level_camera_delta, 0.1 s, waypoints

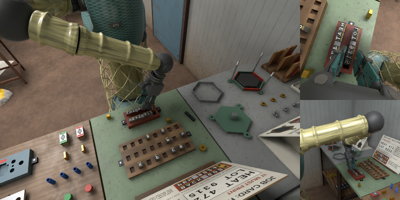R -64 617 503, -39 90 -17, -38 1 93, 30. Base. Camera 1529, -5 76 65, 100 6 0

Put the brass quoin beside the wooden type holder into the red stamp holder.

R501499501500499500500 B500500500
